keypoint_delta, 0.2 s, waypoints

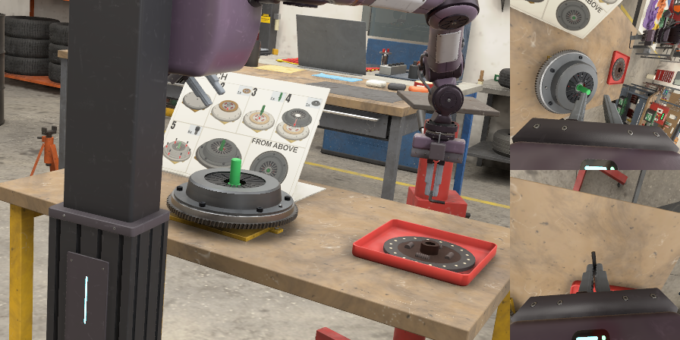R 435 412 1592, 0 100 -2, 96 0 -28, 6. L -71 243 1601, 64 71 -29, 65 -71 -29, 30. Base. Camera 1296, 2 24 97, 100 -9 0

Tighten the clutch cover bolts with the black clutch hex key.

R497453506499499487486499485 L500500500 B500500500
